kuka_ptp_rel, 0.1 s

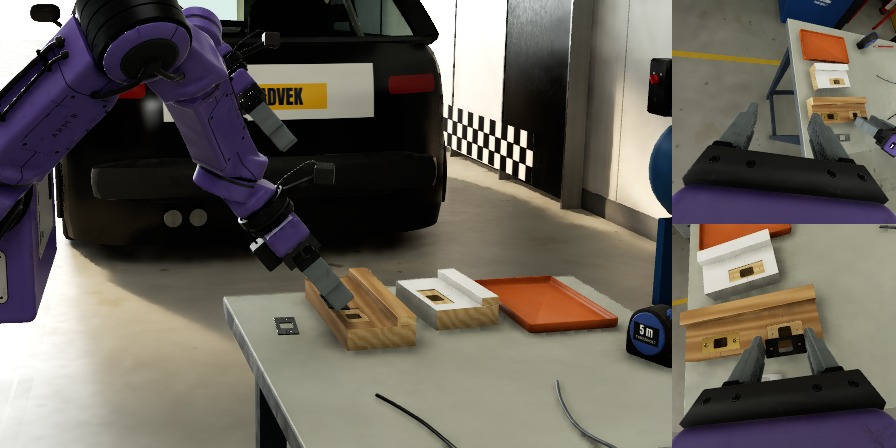R joints 141 28 43 129 53 57 87, 494 -95 914, 63 6 -77, 8 -100 -2, 56. L joints 133 83 74 133 67 82 24, 471 243 1057, 63 -24 -74, -17 -97 18, 71. Torso joints 656. Camera 267 -1461 1316, 16 96 -22, 99 -16 1

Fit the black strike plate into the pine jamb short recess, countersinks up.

R: PTP_REL {A1 -0.10, A2 -0.07, A3 0.01, A4 -0.08, A5 -0.07, A6 0.00, A7 0.05}
R: GRIP(45.8)
L: PTP_REL {A1 0.10, A2 -0.07, A3 0.01, A4 0.07, A5 -0.30, A6 0.21, A7 -0.15}
